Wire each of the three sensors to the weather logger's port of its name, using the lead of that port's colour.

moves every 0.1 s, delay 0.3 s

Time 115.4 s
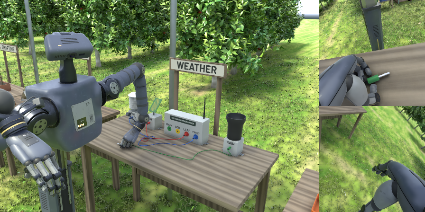C519 R422604403500600500589500454096t515488623i521606624m504606625r487607622l472604602e340607414 L441705646462591516540500592013t517473606i517433608m506456574r490460566l479461559e464585660

Li501505500
Lt500498500i501505500
Lt500501500i500501500
Lt500498499i500503498m500500499r500500499l500499500
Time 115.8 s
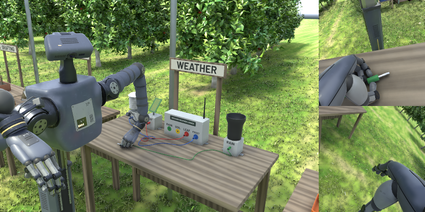C519 R422604403500600500589500454096t515488623i521606624m504606625r487607622l472604602e340607414 L441705646462591516540500592005t518468606i518440608m506456574r490460566l479461559e464585660

Lt500495497i500505496m500500497r500500497l501499498
Lt500492497i501507496
Lt500497498i501504498m500500497r500500497l501499497
Lt500498499i501504499m500500497r500500497
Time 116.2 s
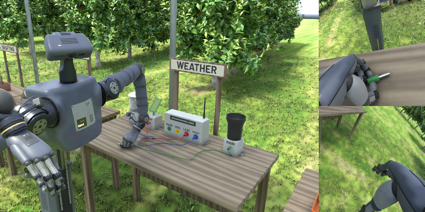C519 R422604403500600500589500454096t515488623i521606624m504606625r487607622l472604602e340607414 L441705646462591516540500592003t518467606i519442607m506456574r490460565l478461559e464585660

Lm500500497r500500497l500500498
Lm500500497r500500497l500500498
Lt500498499m500500497l500500498
hold
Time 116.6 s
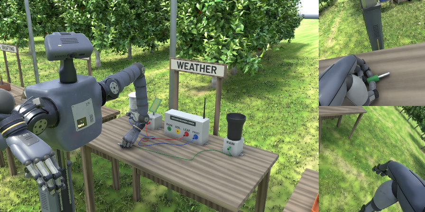C519 R422604403500600500589500454096t515488623i521606624m504606625r487607622l472604602e340607414 L441705646462591516540500592002t518466606i519442608m506456569r490460561l479460556e464585660

L501495500500501499500m500499498r500499499l500499498
L502486501500502499500e490485502
L506478503501505500500
L512475505501510500500m500500499r500499499
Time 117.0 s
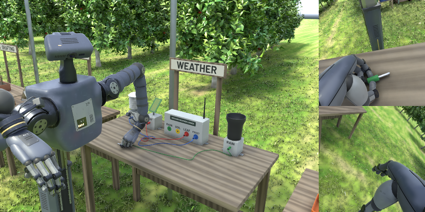C519 R422604403500600500589500454096t515488623i521606624m504606625r487607622l472604602e340607414 L441705646463591516540500591002t518466606i519442608m507456566r490460559l479460553e463584660

L518475507501514500500
L521476509500517500500
L522477509500518500500
L522479509501519500500
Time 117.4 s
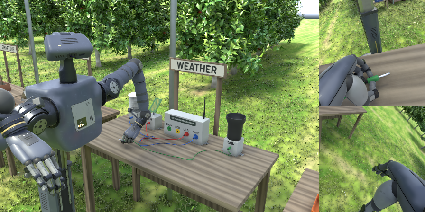C519 R422604403500600500589500454096t515488623i521606624m504606625r487607622l472604602e340607414 L445695648466592521550499586002t518466606i519442608m506455565r490459558l478459552e459575660

L522481509501519500500t500497499i501505498r499499499
L521484508501518499500t499498499
L521487507501518499500t500498499i500504498
L520490507501518500500
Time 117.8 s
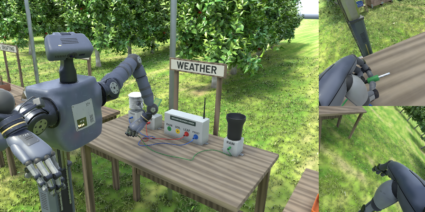C519 R422604403500600500589500454096t515488623i521606624m504606625r487607622l472604602e340607414 L455686652473591530572498569002t518466606i519442608m507455564r490458557l478459552e459570659

L519493506501518500500
L519495505500518499500
L519497505500519499500
L518499505501519499500
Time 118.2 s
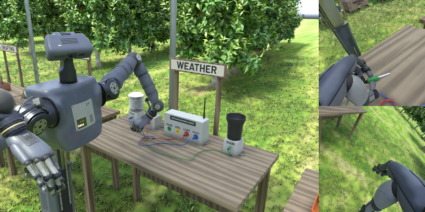C519 R422604403500600500589500454096t515488623i521606624m504606625r487607622l472604602e340607414 L464680656483591537588497548002t518466606i518442608m507455564r490458557l478459552e460569658

L518500505501518499500
L518501506500518499500
L518503506500518499500
L518504506500518499500e502508502
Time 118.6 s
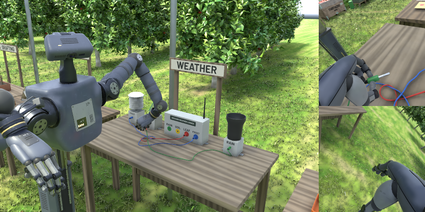C519 R422604403500600500589500454096t515488623i521606624m504606625r487607622l472604602e340607414 L473679658496591541598495521002t518466606i518442608m507455564r490458557l478459552e461571658

L519505506500519499500
L519506507500519499500
L518508508500518499500
L519510509500518499500
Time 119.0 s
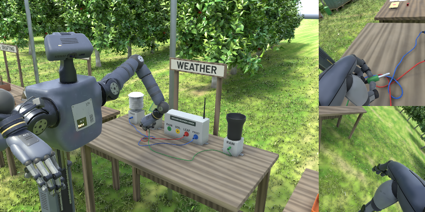C519 R422604403500600500589500454096t515488623i521606624m504606625r487607622l472604602e340607414 L481680661508591540600494494002t518466606i518442608m507455564r489458557l478459552e463574659

L520512510500518499500
L520514510500518499500
L520515512500518499500i501505497
L521515514500517499500t500497498i501506497m500500499
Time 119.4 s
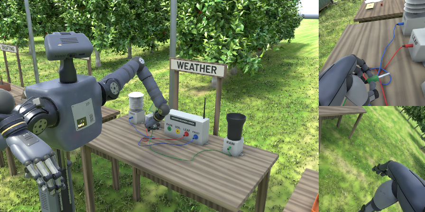C519 R422604403500600500589500454096t515488623i521606624m504606625r487607622l472604602e340607414 L490684665520591536594493467002t518466606i518442608m507455564r489458557l478459552e465577658

L520514514500513499500t500496498
L517512515500508499500t500495497i501507496r500499499l500499499
L511508511500504500500t500496498i501506497
L504503505t500498499i501504498
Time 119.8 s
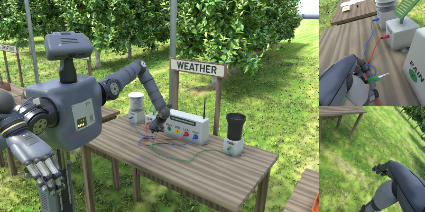C519 R422604403500600500589500454096t515488623i521606624m504606625r487607622l472604602e340607414 L500691670529591529582492444002t518466606i518442608m507455564r489458557l478459552e467582658

hold
Lr500500501l501501501
Lm500500501
L503500503
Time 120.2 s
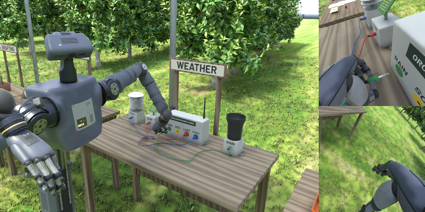C519 R422604403500600500589500454096t515488623i521606624m504606625r487607622l472604602e340607414 L504694674531591528579492440002t518466606i518442608m507455563r490457556l478458551e468584658

L508500508500500499500
L510500510
L508500510
L507500509
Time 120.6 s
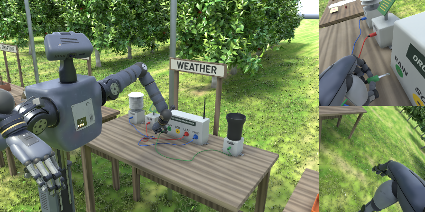C519 R422604403500600500589500454096t515488623i521606624m504606625r487607622l472604602e340607414 L504694675531591528579492440002t518466606i519442608m507455564r490457557l478459552e468584658

L506500508
L505500506
hold
hold
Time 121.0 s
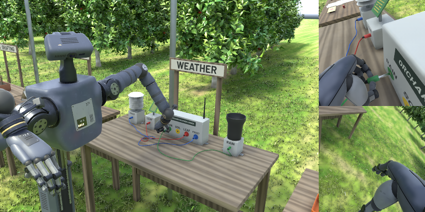C519 R422604403500600500589500454096t515488623i521606624m504606625r487607622l472604602e340607414 L508694679532591528579491440002t518466606i519442608m507455564r490457557l478459552e468585658

hold
L501499500t500495497i501507496m500500501r500501500l500500501
L502500501t501491495i502510494
L504500503t501490495i502511494m500500499r500500499l500500499
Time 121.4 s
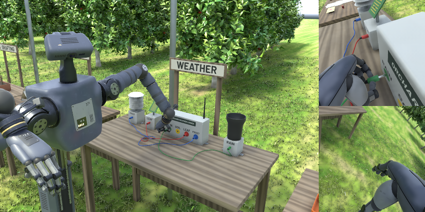C519 R422604403500600500589500454096t515488623i521606624m504606625r487607622l472604602e340607414 L509694680532591528579491440002t518466606i519442608m507455564r490457557l478459552e468586658

L506500505t501489495i502512494
L507500507t501488494i502513493
L508500508t501486493i503515492m500500499
L508500508t502483491i503517489l500499500
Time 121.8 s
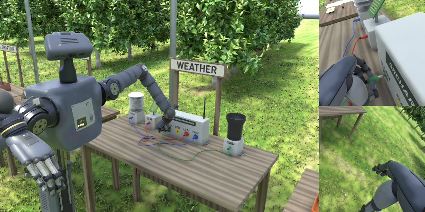C519 R422604403500600500589500454096t515488623i521606624m504606625r487607622l472604602e340607414 L510694681531591528579491440001t518466606i518443607m507455564r490458557l478459551e468586658

L509499510t502482489i503519487r500499499
L510500511t503480488i504521485
L510500510t504478486i505523483
L507500507
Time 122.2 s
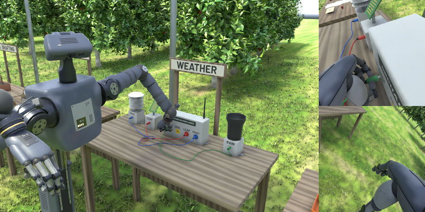C519 R422604403500600500589500454096t515488623i521606624m504606625r487607622l472604602e340607414 L512694683531591528580491440001t516465605i519443608m507455563r490457556l478458551e469588658

hold
hold
hold
L502499502t503488494i503513493
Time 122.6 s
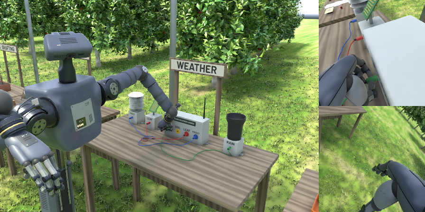C519 R422604403500600500589500454096t515488623i521606624m504606625r487607622l472604602e340607414 L513694684531591528580491440001t516464605i518443608m507455563r490457556l478458551e469588658

L499499499t500501500i500501500
L499499499t500502500i500499500
L499498498t499503501i500498500
L497490496t500503499i500497499
L493481493t500507501i499492499m500501503r500501502l500501501
